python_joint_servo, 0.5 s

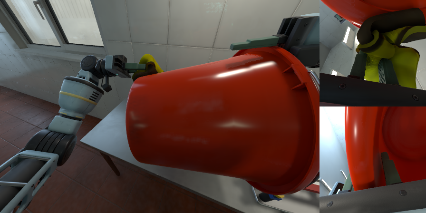R joints 130 72 -82 116 -24 42 44, 434 -169 547, 21 97 -16, -4 -16 -99, 30. L joints 85 16 -23 70 122 -81 -15, 575 60 468, -17 -98 5, 75 -16 -64, 20. Torso joints 442. Base. Head 0 40. Camera 179 0 615, 77 0 -64, 0 -100 0
right.servo_j([2.272, 1.263, -1.437, 2.030, -0.421, 0.726, 0.762])
right.gripper.move(0.030)
left.servo_j([1.482, 0.281, -0.401, 1.227, 2.123, -1.418, -0.265])
left.gripper.move(0.020)
torso.move(0.442)
base.move(0.000, 0.000, 0.000)
head.move(0.001, 0.697)

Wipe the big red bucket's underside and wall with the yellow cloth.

right.servo_j([2.259, 1.292, -1.437, 2.080, -0.430, 0.620, 0.765])
right.gripper.move(0.000)
left.servo_j([1.518, 0.230, -0.445, 1.035, 2.130, -1.453, -0.173])
left.gripper.move(0.011)
